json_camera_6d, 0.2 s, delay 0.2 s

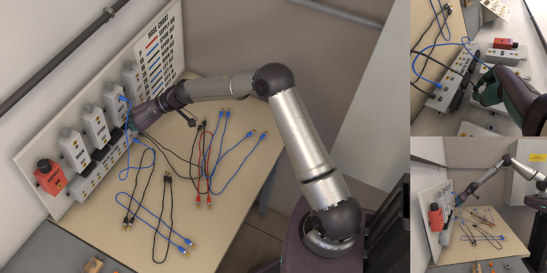R -242 -48 1388, -63 2 78, -58 66 -49, 3, tips 16 34 124, 16 59 125, 6 45 64, -10 43 57, -21 41 52. Base. Camera 1280, 0 -59 -80
{"arm": {"position": [-0.242, -0.048, 1.388], "rotation": [0.522, 0.753, 0.401, -0.575, 0.658, -0.486], "gripper": 0.003, "thumb": [0.016, 0.034, 0.124], "index": [0.016, 0.059, 0.125], "middle": [0.006, 0.045, 0.064], "ring": [-0.010, 0.043, 0.057], "little": [-0.021, 0.041, 0.052]}, "base": [0.000, 0.000, 0.000]}

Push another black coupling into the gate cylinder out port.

{"arm": {"position": [-0.247, -0.048, 1.389], "rotation": [0.533, 0.746, 0.399, -0.567, 0.665, -0.486], "gripper": 0.000, "thumb": [0.016, 0.040, 0.122], "index": [0.017, 0.053, 0.124], "middle": [0.006, 0.045, 0.064], "ring": [-0.010, 0.043, 0.057], "little": [-0.021, 0.041, 0.052]}, "base": [0.000, 0.000, 0.000]}
